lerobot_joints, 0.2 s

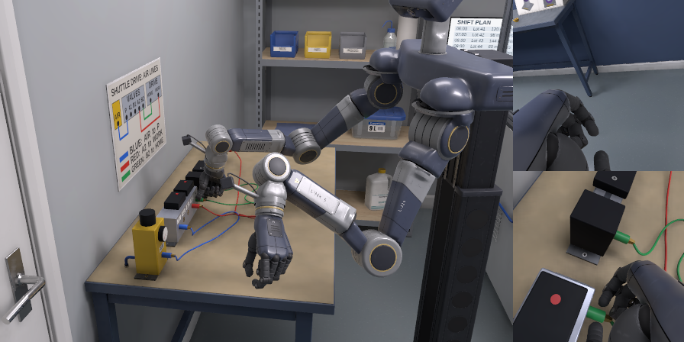R joints 8 53 -38 55 8 -98 133, 642 -187 41, 38 27 -89, -24 -90 -37, 10, tips 17 29 106, 18 65 107, 7 44 73, -10 41 65, -22 40 58. L joints 28 37 -29 93 -27 -115 98, 509 390 134, 34 11 -94, 30 -95 0, 10, tips 17 -30 106, 18 -65 108, 7 -44 74, -10 -40 66, -21 -39 59. Torso joints 627. Base. Camera 547 1231 725, -5 -92 -38, -100 6 0
{"right_j1.pos": 8.2, "right_j2.pos": 53.3, "right_j3.pos": -37.7, "right_j4.pos": 54.7, "right_j5.pos": 8.4, "right_j6.pos": -97.9, "right_j7.pos": 132.6, "right_grip.pos": 11, "right_thumb_x.pos": 17.5, "right_thumb_y.pos": 29.2, "right_thumb_z.pos": 106.2, "right_index_x.pos": 17.7, "right_index_y.pos": 64.9, "right_index_z.pos": 107.5, "right_middle_x.pos": 6.6, "right_middle_y.pos": 43.7, "right_middle_z.pos": 73.5, "right_ring_x.pos": -10.0, "right_ring_y.pos": 40.9, "right_ring_z.pos": 64.7, "right_little_x.pos": -21.9, "right_little_y.pos": 39.9, "right_little_z.pos": 57.7, "left_j1.pos": 27.8, "left_j2.pos": 37.0, "left_j3.pos": -29.0, "left_j4.pos": 93.2, "left_j5.pos": -26.6, "left_j6.pos": -115.4, "left_j7.pos": 97.8, "left_grip.pos": 10, "left_thumb_x.pos": 17.3, "left_thumb_y.pos": -29.6, "left_thumb_z.pos": 106.3, "left_index_x.pos": 17.6, "left_index_y.pos": -64.5, "left_index_z.pos": 107.7, "left_middle_x.pos": 6.6, "left_middle_y.pos": -43.9, "left_middle_z.pos": 74.4, "left_ring_x.pos": -9.8, "left_ring_y.pos": -40.5, "left_ring_z.pos": 66.0, "left_little_x.pos": -21.4, "left_little_y.pos": -38.6, "left_little_z.pos": 59.5, "t1.pos": 627.4, "forward.pos": 0.0, "left.pos": 0.0, "turn_left.pos": 0.0}

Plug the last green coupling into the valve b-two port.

{"right_j1.pos": 10.3, "right_j2.pos": 51.6, "right_j3.pos": -37.7, "right_j4.pos": 63.2, "right_j5.pos": 7.6, "right_j6.pos": -103.7, "right_j7.pos": 132.3, "right_grip.pos": 10, "right_thumb_x.pos": 17.0, "right_thumb_y.pos": 29.8, "right_thumb_z.pos": 105.7, "right_index_x.pos": 17.6, "right_index_y.pos": 64.4, "right_index_z.pos": 107.5, "right_middle_x.pos": 6.6, "right_middle_y.pos": 43.8, "right_middle_z.pos": 73.7, "right_ring_x.pos": -10.0, "right_ring_y.pos": 39.9, "right_ring_z.pos": 65.8, "right_little_x.pos": -21.7, "right_little_y.pos": 40.0, "right_little_z.pos": 57.9, "left_j1.pos": 27.8, "left_j2.pos": 37.0, "left_j3.pos": -29.0, "left_j4.pos": 93.3, "left_j5.pos": -26.6, "left_j6.pos": -115.4, "left_j7.pos": 97.8, "left_grip.pos": 10, "left_thumb_x.pos": 17.0, "left_thumb_y.pos": -29.5, "left_thumb_z.pos": 106.4, "left_index_x.pos": 17.5, "left_index_y.pos": -64.3, "left_index_z.pos": 107.6, "left_middle_x.pos": 6.6, "left_middle_y.pos": -44.0, "left_middle_z.pos": 74.5, "left_ring_x.pos": -9.8, "left_ring_y.pos": -40.6, "left_ring_z.pos": 65.8, "left_little_x.pos": -21.0, "left_little_y.pos": -39.1, "left_little_z.pos": 59.2, "t1.pos": 627.4, "forward.pos": 0.0, "left.pos": 0.0, "turn_left.pos": 0.0}
